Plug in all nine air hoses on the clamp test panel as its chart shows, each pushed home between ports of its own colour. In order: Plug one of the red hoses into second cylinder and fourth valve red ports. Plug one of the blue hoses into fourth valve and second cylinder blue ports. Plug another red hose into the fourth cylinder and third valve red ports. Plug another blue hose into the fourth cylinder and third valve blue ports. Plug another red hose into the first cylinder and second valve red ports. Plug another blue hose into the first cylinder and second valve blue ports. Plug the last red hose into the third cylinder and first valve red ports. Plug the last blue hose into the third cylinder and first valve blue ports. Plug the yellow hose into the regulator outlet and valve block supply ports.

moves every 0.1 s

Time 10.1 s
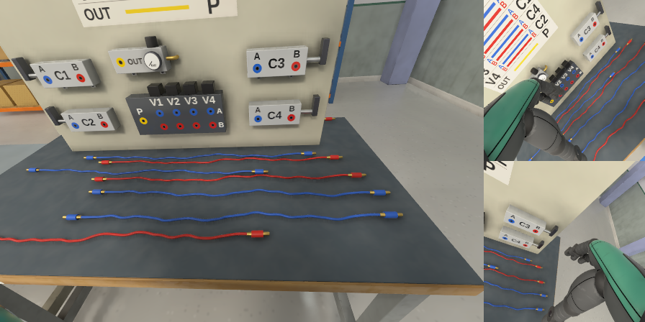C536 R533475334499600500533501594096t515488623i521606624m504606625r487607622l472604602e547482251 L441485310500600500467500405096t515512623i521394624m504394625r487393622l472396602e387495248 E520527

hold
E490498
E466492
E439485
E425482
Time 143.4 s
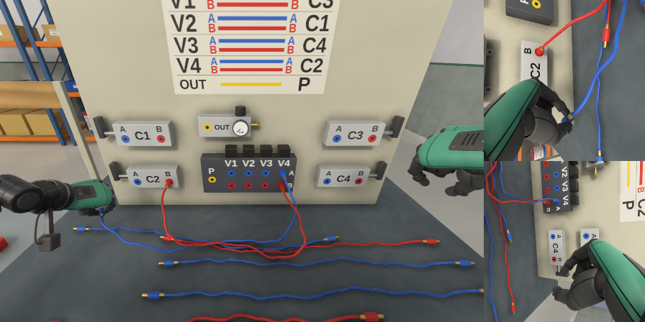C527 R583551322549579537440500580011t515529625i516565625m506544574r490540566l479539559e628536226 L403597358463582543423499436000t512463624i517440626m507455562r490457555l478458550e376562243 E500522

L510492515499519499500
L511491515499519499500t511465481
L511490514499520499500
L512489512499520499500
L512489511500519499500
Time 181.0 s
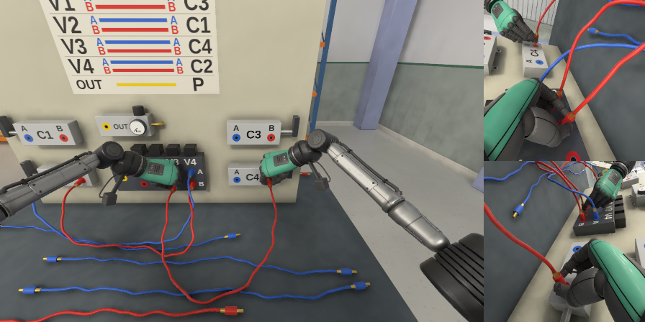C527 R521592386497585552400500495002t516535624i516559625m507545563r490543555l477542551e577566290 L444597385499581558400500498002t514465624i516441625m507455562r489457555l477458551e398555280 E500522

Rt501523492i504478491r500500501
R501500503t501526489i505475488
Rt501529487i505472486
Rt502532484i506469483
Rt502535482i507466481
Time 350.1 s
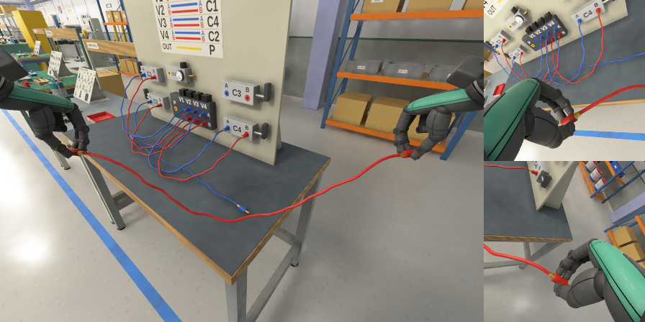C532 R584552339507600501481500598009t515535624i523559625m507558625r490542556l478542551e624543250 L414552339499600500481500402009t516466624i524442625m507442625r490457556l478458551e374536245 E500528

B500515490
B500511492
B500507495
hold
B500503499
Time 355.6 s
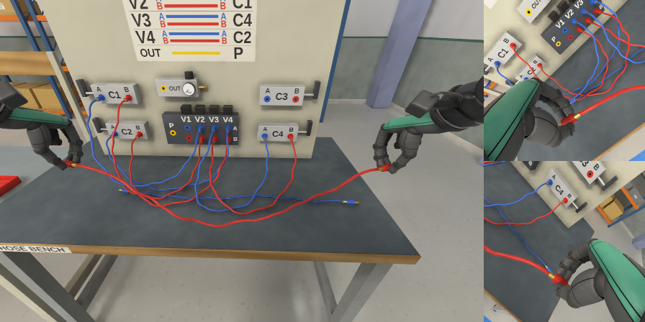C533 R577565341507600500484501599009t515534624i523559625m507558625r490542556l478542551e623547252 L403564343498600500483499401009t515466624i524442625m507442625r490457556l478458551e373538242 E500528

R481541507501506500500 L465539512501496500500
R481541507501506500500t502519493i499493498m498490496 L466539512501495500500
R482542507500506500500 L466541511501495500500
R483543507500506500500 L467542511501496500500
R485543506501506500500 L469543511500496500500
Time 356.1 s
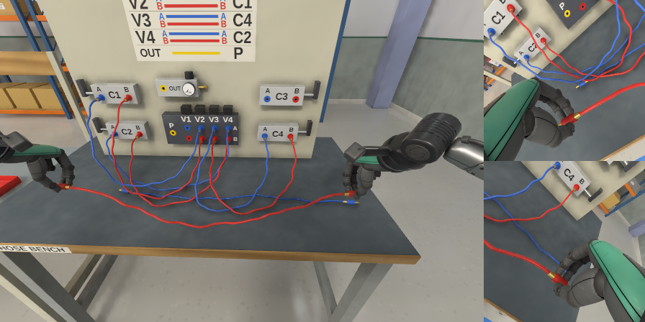C533 R568585345506600500494501600009t516535624i523560625m506558625r490542556l478542551e619555257 L386583348499600500490500400009t515466624i524442625m507442625r490457556l478458551e373541241 E500528

R487543505501506500500 L471544511500496500500
R489544505500505500500e492515507 L473545509501496501500
R490544504500505500500e492514506 L476546508501497501500
R493539503 L481542506
R496533502 L486537505501499500500
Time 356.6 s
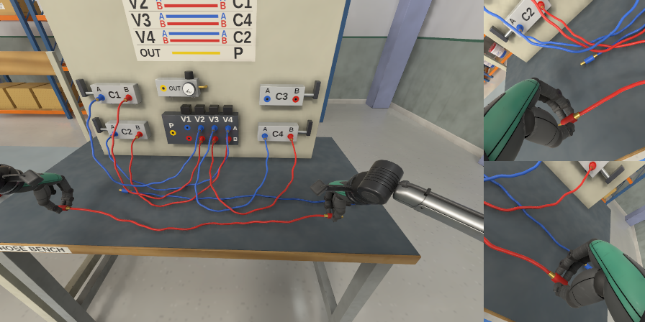C533 R562610348506600499504500600009t516535624i523560625m505558625r490542556l478542551e615563259 L371609353498600500496500400009t514466624i524442625m507442625r490457556l478458551e375546247 E500528

R499526501 L492529503
R500521500 L495522501e502504508
R501513500 L498515500
R500508499 L499509500
R501503500t500518493 L499504500
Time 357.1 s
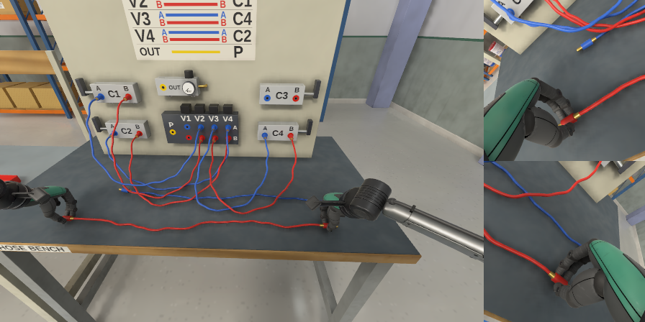C533 R561619348506600500504500600009t516535624i523560625m505558625r490542556l478542551e614566259 L368620354498600500497500400009t514466624i524442625m507442625r490457556l478458551e376548249 E500528

hold
L500500500
L501500500
hold
hold
Rt500514496i499493498m500492497 Lt501486495i499506498m499507496
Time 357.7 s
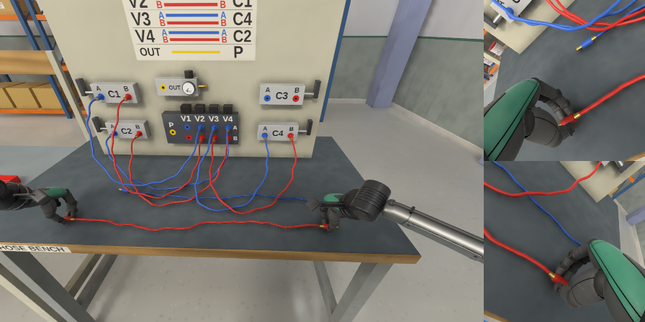C533 R561620348506600500504500600009t516535624i523560625m505558625r490542556l478542551e614567259 L368621354498600500497500400009t514466624i524442625m507442625r490457556l478458551e376549250 E500528

Rt500505499i500498499m500497499 Lt500495499i500502500m500503499
Rt500499500i500501500m500501500 Lt500501500i500499500m500499500
Rt500499500i500502500 Lt500501500i500499500m500499500
Rt500499499i500502500m500502499 Lt500502500i500498500m500498500
Rt500498500i500503500m500502500 Lt500502500i500497500m500498500
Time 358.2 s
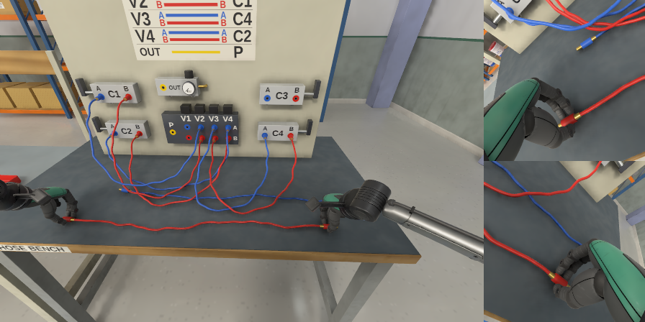C533 R561620348506600500504500600013t515533624i523562626m506560625r490542556l478542551e614567259 L368621354498600500497500400013t514469624i525441625m507440625r490457556l478458551e376549250 E500528

Rt500497500i500503500m500504500 Lt500503500i500496500m500497500
Rr500499502l500499501 Lt500502500m500496500r500502503l500502503
Rr500499504l500499504 Lt501501500i499497500r500503504l500501503
Rt500499500l500499503 Lr500502506l501502506
R500499500m501501500r500499506l501499505 L500499500l501501503
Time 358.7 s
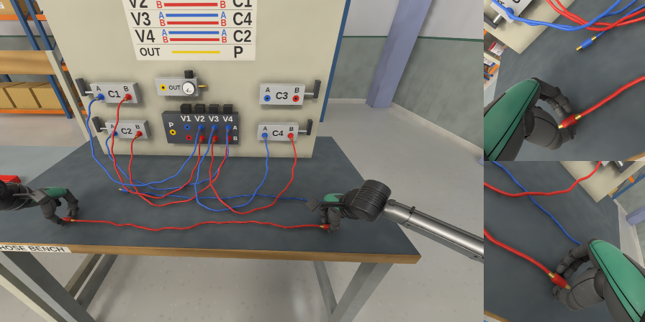C533 R561620348506600500504500600019t515530624i523565626m506564625r490541559l478541553e614567259 L368621354498600500497500400020t515471624i524436625m507436625r490459559l478459553e376549250 E500528

R500495500l500500503 L500494500
R499490500500500499500r500499505l500500503 L500489500500500501500r500500502l500500502
R499488500500500495500r500500502l500500502 L501487499500500505500r500500502
R498489500500500492500r500500502 L502488499500500509500r500500502
R498491499500500488500 L503490499501500514500r500500502l500500502
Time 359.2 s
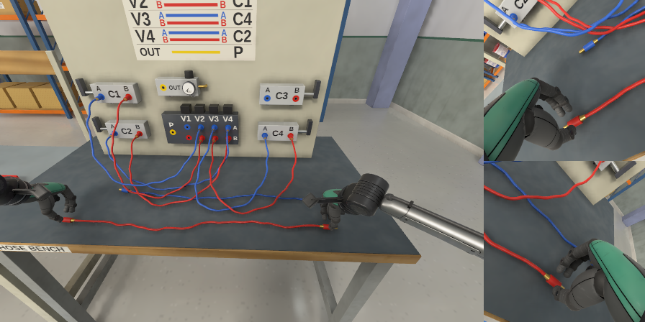C533 R561616348512599500504500600020t515530624i523565626m506565625r490540565l478540558e613566261 L368616354492600501497500400021t515471624i524435625m507435625r490460564l478460558e375547248 E500528

R498491500500500484500l501500501 L503492499501500517500r500500502
R497492500500500482500 L503491500501499518500l501500501
R497492501500500483500l500499501 L503491500501499518500l501501501
R497492501499500483500l500499501e486498517 L504492500501500519500
R498492500499500483500 L504492499501500518500
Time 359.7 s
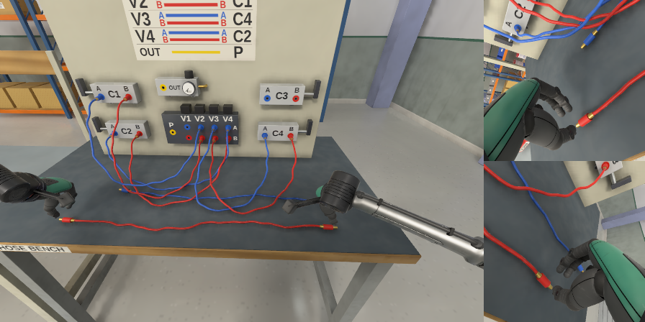C533 R561611348541591499504499600020t515530624i523565626m507565625r490540566l478539559e606567269 L368611354460592502497501400021t515471624i524435625m507435625r490460566l479461560e375546247 E500528

R498492501500500484500 L504493499501500517500
R498495500500500486500 L503495498500500515500
R498496501500500490500 L503496498500500511500
R499497501500500493500 L503497499501500507500
R500498500 L502498499500500504500
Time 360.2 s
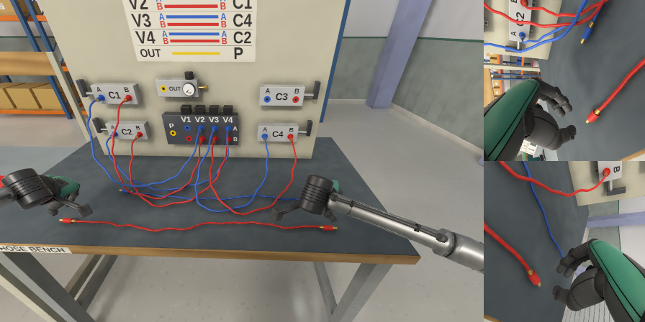C533 R561609349560580499504498600020t515530624i523565626m507565625r490540566l479539560e601568275 L369609353440580504497502400021t515471624i524435625m507435625r490460566l479461560e375547248 E500528

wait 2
R500500500
hold
L500500500t500504501i500494502m499503498
Lt500517502i498480503m498515486
Lt500531501i498468501m499521468
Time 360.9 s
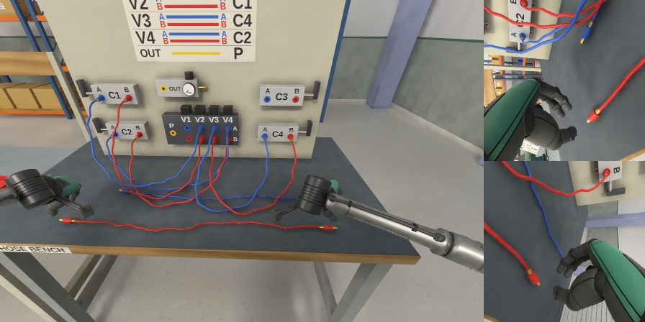C532 R561608349561579499504498600020t515530624i523565626m507565625r490540566l479539560e601568275 L370609353439579503497502400023t515473625i524432626m506437624r490460566l479461560e375547249 E500528

Lt500534498i494468497m501517456
Lt500526496i494478495m501507468
Li494490497
Lm500500495
Lm500499496
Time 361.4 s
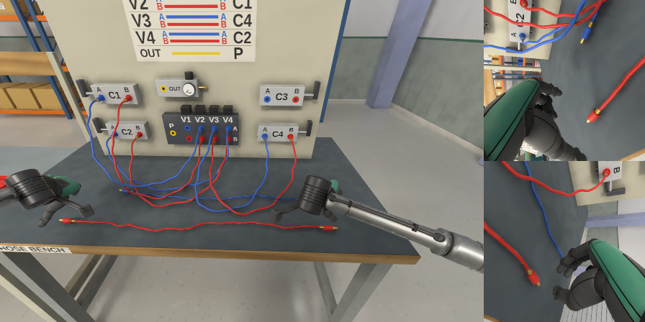C532 R561608349561580499504498600020t515530624i523565626m507565625r490540566l479539560e601568275 L370609353439579503497502400070t515511623i516394624m506458578r490460566l479461560e375547249 E500528

hold
Rt500497501i500504501m500499499
Rt499487502i499515502m499489490
Rt500473502i496529502m499481474
Rt500466499i496534498m499480462
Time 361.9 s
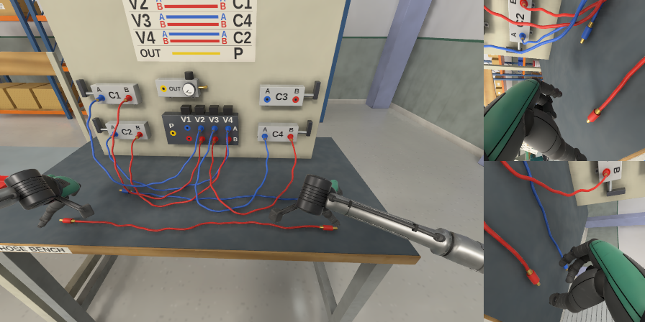C532 R561608349561580499504498600042t515511627i521587629m505549607r490540566l479539560e601568275 L370609353439579503497502400071t515512623i515396624m506457575r490460566l479461560e375547249 E500528

Rt500471497i493525496m501492464
Rm501498479
Rm501499490
Ri499502499m500499495
Rm500500496
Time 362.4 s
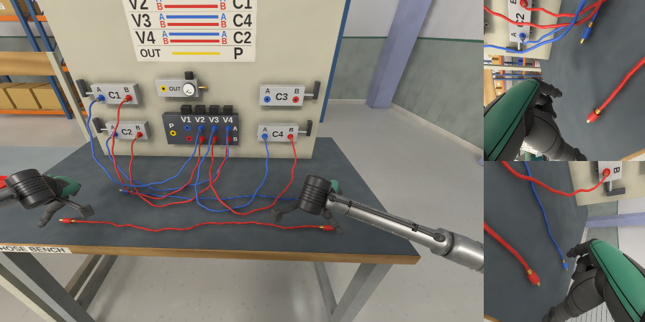C532 R561608349561580499504498600071t515488623i516605624m506543576r490540566l479539560e601568275 L370609353439579503497502400071t515512623i515396624m506457575r490460566l479461560e375547249 E500528

hold
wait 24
Rt500505501i499494501 Lt500494502i500502501
Rt500511501i499487502 Lt500486502i500507501
Rt501515501i500483501 Lt500483502i500512501
Rt500513500i500486500 Lt500487500i500513500
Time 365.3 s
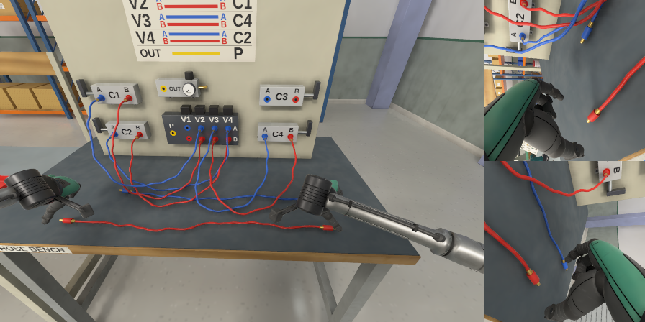C532 R561608349561580499504498600055t515499624i515593625m506543574r490540566l479539560e601568275 L370609353439579503497502400055t515500625i515404626m506457575r490460566l479461560e375547249 E500528

Rt500512500i500488500 Lt500490500i500511500
Rt500513500i500487500 Lt500490500i500511500
Rt500514500i500487500 Lt500487500i500512500
Rt500511500i500488500 Lt500489500i500511500
Rt500509500i500489500 Lt500491500i500512500
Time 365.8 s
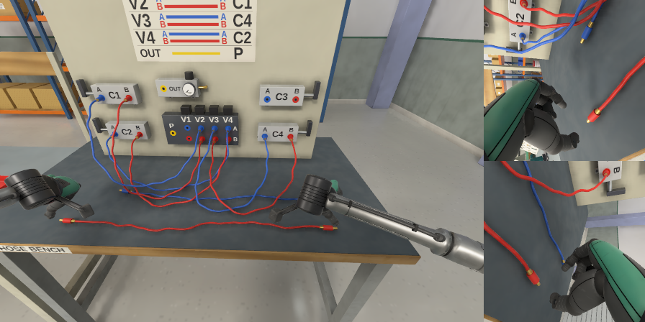C532 R561608349561580499504498600023t515519624i515572625m506543574r490540566l479539560e601568275 L370609353439579503497502400026t515482625i515424626m506457575r490460566l479461560e375547249 E500528

Rt500508500i500496500 Lt500491500i500512500
Rt500507500i500496500 Lt500492500i500506500
Rt500503499i500495499m500500499 Lt500496500i500505500
Rt500500499i500499500m500501500 Lt500499499i500503499
Rt500502500i500498500m500501500 Lt501494498i501508498m500500499r500500499l500500499
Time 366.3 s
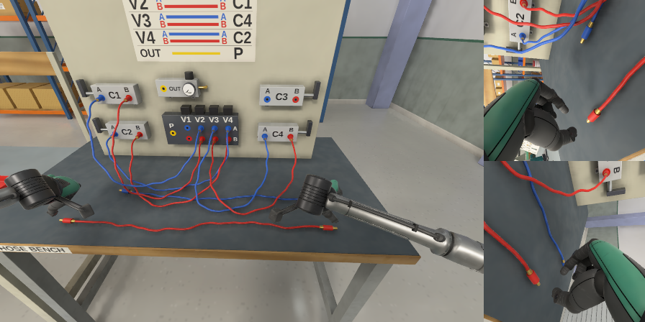C532 R561608349561580499504498600013t515526624i515565625m506543574r490540566l479539560e601568275 L370609353439579503497502400014t515474625i515434626m506457574r490460566l479461560e375547249 E500528

Rt501510498i501492498m500500499r500500498l500500498 Lt500498500i500501500m500499500r501500500
Rt500499500i500500501m500500501r500500501l501500500 Lm500499500r501500500
Rt500499500i499500500m500500501r500500501 Li499497501m500500501r500500501
Rt499496501i499504501m500500501r500500501l500500501
Lr499500500
hold
Ri500501500
R500500500 L500500500
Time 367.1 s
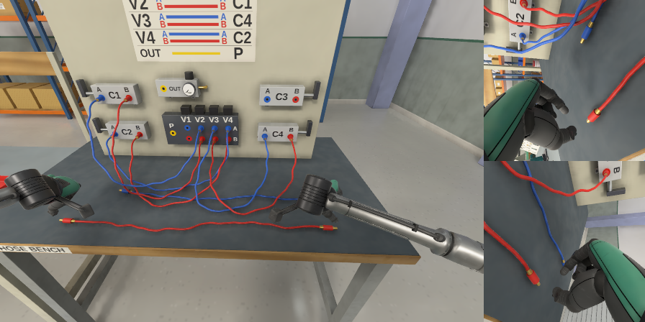C532 R561608349561580499504498600012t515527624i515565625m506544574r490540566l478539560e601568275 L370609353439579503497502400011t515472625i515435626m506456575r490460566l479461559e375547249 E500528

R498508499500501500500 L499508500501502500500
R496518498500504499500 L499519501501504500500
R496526498500504499500 L498528501500504500500
R498529499500503500500 L500531501500503500500
R500523500 L500525500
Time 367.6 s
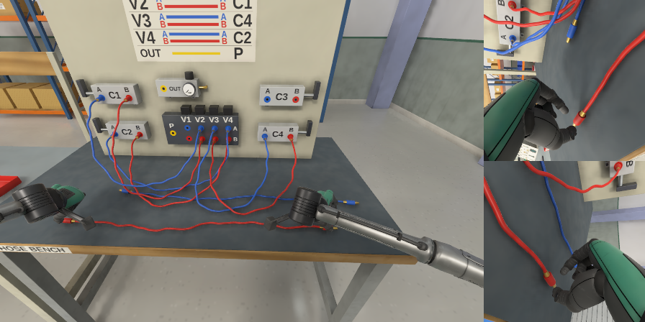C532 R560617348561579496508498600012t515527624i515565625m506544574r490540566l478539560e597572275 L369617354440579506492502400011t515472625i515435626m506456575r490460566l479461559e376550250 E500528

R500514500 L500515499
R500506499 L500506499
R500502499
hold
Lt502501500
hold
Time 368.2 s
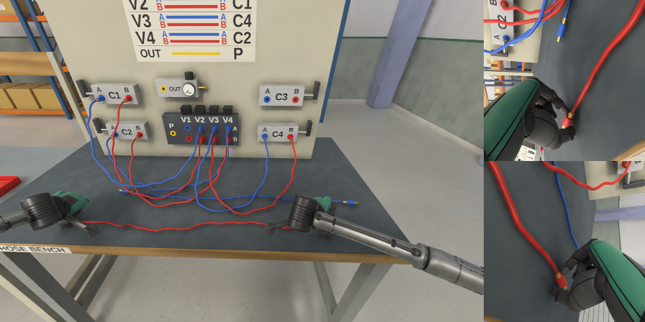C532 R560622348561579496509498600012t514527624i515565625m506544574r490540566l478539560e596573275 L369623354440579507491502400011t513472624i515435626m506456575r490460566l479461559e376551251 E500528

R500501500 Lt503501500
R500503500t501501501
R500504500
Rt502501501 L500501500t504501500
hold
Rt504500500 Lt504502501
Rt503504500i500499501 Lt503501501i500502500
R502503500t502507499i500496500 Lt501497501i500505500
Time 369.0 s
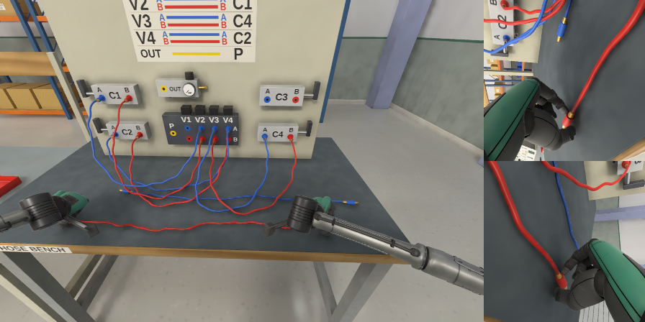C532 R560622348561579496509498600011t513529625i515565626m506544574r490540566l478539560e596574276 L369623354439579507491502400010t514471624i515435626m506457575r490460566l479461559e376551251 E500528

R503502500i500495500 L501502501t501496500i500506500
Rt502506500i501493500 Lt501495500i500506500
Rt501504500 L500502501t502494500i501506500
Rt501499500i501497499 Lt501495500i501507500
Rt502508497i502490496m500500499r500500499l501500499 Lt502497499i501505498
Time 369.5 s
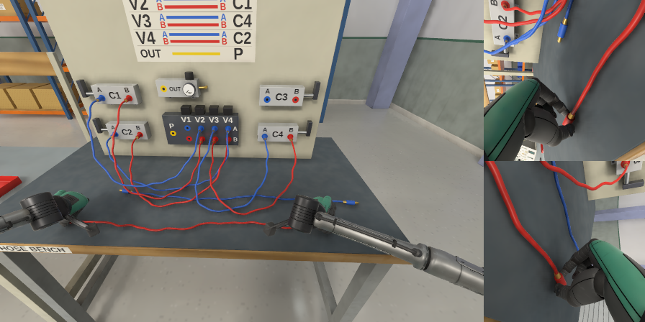C532 R560622349561579497509498600003t514534625i515562626m506544574r490540566l478539560e597573275 L369623354440579507491503400004t514467625i515441627m506457575r490460566l479461559e376551251 E500528

Rt503518493i504480492m500500497r500500497l501500497 Lt502487495i502514494m500500498r500500498l500499499
Rt504526489i505474489 Lt503477491i504523489m500500497r500500497l501500497
Rm500500497r500500497l501500497 Lt504473489i505527487l501499497
Rm500500497r500500497l501500497 Lm500500497r500500497
Ri505475489m500500497 Lm500500497r500500497l501499498
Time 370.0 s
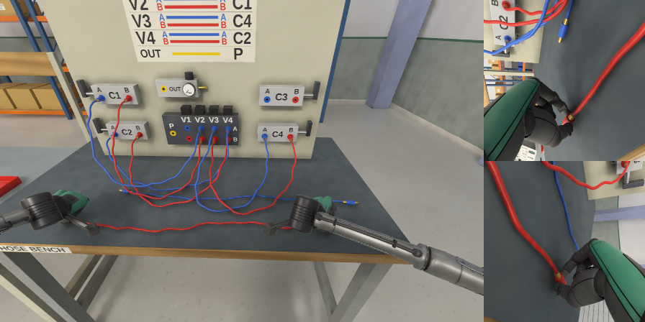C532 R560622349561579497509498600001t515536623i516559625m507544571r490540562l479539556e597573275 L369622355440579508491503400001t512465624i518442625m506456572r490460563l479460556e376551251 E500528

Rm500500497r500500497l500500498 Lt506475490m500500497l500500498
Rm500500497r500500497l500500498 Lt507475490m500500497r500500497l500500498
Rt505531485i507468483m500500497l500501498 Lt508468484i506533482m500500497l500500498
R500501500t505533483i507466481m500500497r500501498 L499502499t509466483i507535481m500500497r500499497l500499498
R500500499t505534483i507465481m500500497l500501499 L499500499i507535480m500500497l500499498
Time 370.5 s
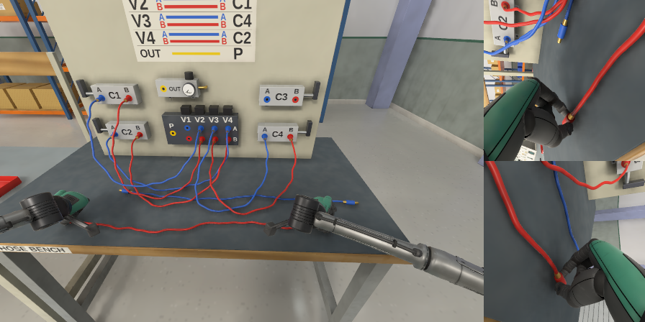C532 R560622348561579496509498600000t514537623i516559625m507544565r491540558l479540552e597573275 L370623354440579508491503400001t513465624i516443625m506456566r490459558l478459553e376551251 E500528

R500498499m500500497r500501498l500501499 L498498499m500500497r500499498
R500495500t505532485i507467483m500501498 L499495500
R500490500t504525489i505475488m500501498r499501498l500501499 L501490500t507471487i506529485m500499498r500499498l500499499
R500485499500497500500t503517494i503482493m500501498l500501499e506491501 L504483499500502500500t506479492i504522491m500499498l500499498
R500478498500492500500t503516494i503484494r499501499 L507473498500506500500t505484495i503517494m500499498
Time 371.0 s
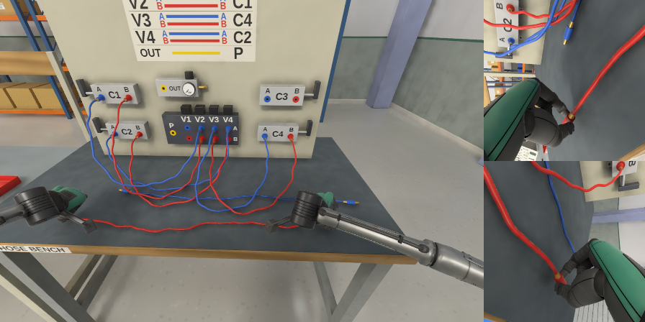C533 R560618348561579497507498600001t515536624i516559625m507545562r490541556l478541551e598571275 L370619354440579508490502401001t514465624i516442626m506455563r490458556l478458551e376549249 E500528

R500473497500487500500r500502499 L511466497499511500500i503517493r500499499
R500470496500484500500m500500501 L514462497499515500500t503482494i503520492r500498500
R500470495499482500500 L517463495499517500500t503481493i503519492l500500501
R500469495499481501500 L521465495500518500500t503477491i504522491
R500470494499481501500t502518494i503481493 L525469495499519500500t503473489i505525488
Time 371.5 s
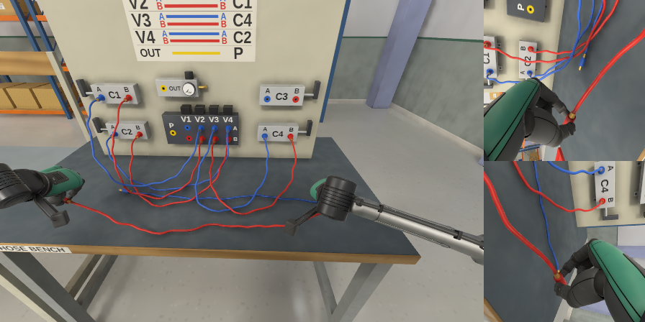C533 R560601346559579517474499597002t515536624i516559625m507545562r490543555l478542551e608563269 L380598352444579525461501408002t516466624i516443626m506455562r490456556l478458551e372543240 E500528

R500469494499481501500t502522492i503478491 L528472495499519499500t504470487i506528486
R500470493499481500500t503526489i504475488 L530474494499519499500t504467484i506532482
R499470492499481500500t504529487i505471486 L531475494499518499500t505464482i508534480
R499470492499481501500t505532484i507468483 L532475494499518500500
R500470492499481501500t506535482i507466481 L532476494499518500500
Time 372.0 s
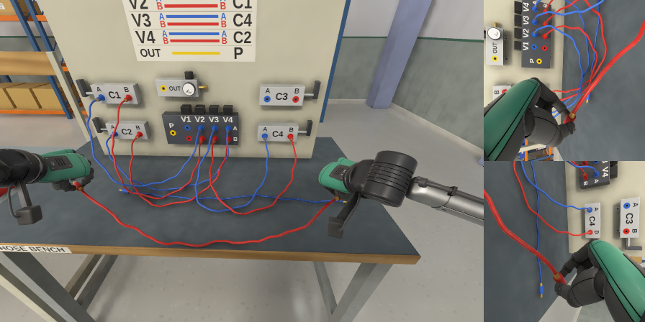C533 R559587343551580533445500584001t514536624i516559625m507545563r490543555l478542551e618554259 L395586350454580540435501424002t516466624i516443625m506455562r490456556l478458551e372541235 E500528

R500470493500481501500 L532476495499519499500
R499469493500481501500 L532474495499519499500
R499469494499481501500 L532474495499518499500
R499469494499481501500 L532474495499518499500
R499470494499481501500 L531474495499519500500
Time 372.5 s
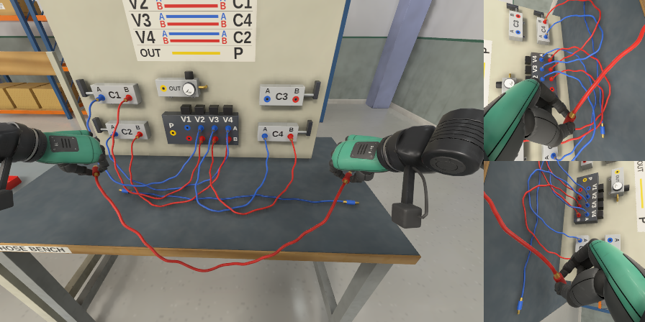C533 R558569340534580550418500557001t515536624i516559625m507545563r490543555l478542551e624546250 L414571348472580553412500453001t516465624i516443625m506455562r490456556l478458551e372539236 E500528

R500470493499481500500 L531475495499519500500
R500470493499481500500 L532474496499518499500
R500470493499481501500 L532475496499518499500e503495517
R501470493499481501500 L532476496499519500500t504465482e504494518
R500470494499480501500 L534478497500519500500t503467484i507533482e506495521
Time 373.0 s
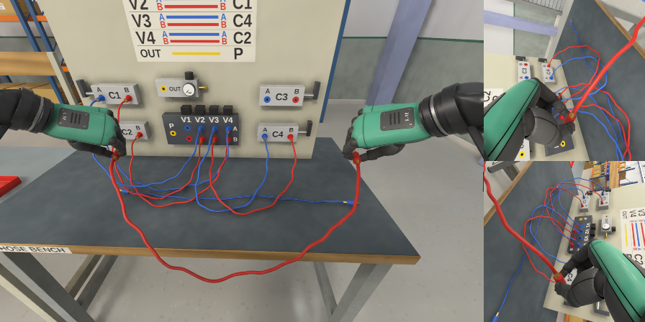C532 R557553336514580558403500525001t515536624i516559625m507545563r490543555l478542551e625541246 L432558346491581559401500486001t516465624i516443625m506455562r490456556l478458551e373538244 E500528

R497473499499482500500 L535482498499516499500t502474489i505526488r499500499l501500499e507497523
R493477507499485500500e492498523 L534486500499512499500t501481493i504520492
R491484514499489500500t505532484i507468483e491498525 L530491502499507500500t501484494i503517493
R491490517t504525489i505475488m500500499 L524494502500503500500
R493497513t503519493i504481493 L516497501t504485495i497518492l500500501
